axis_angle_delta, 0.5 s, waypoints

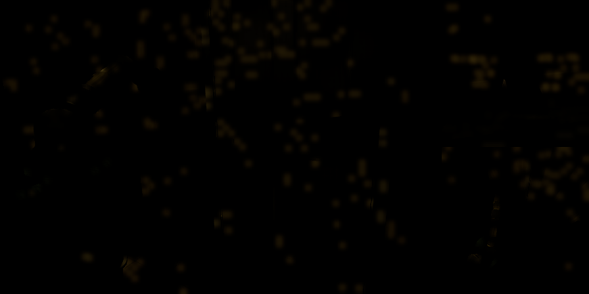R 845 347 1208, 98 19 -3, 19 -98 0, 40. Camera -249 -738 1143, 81 54 -21, 54 -84 -5

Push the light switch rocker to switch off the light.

position: -9.7 0.3 0.0; rotation: -0.15 0.99 0.06 0.3; gripper: 11.0
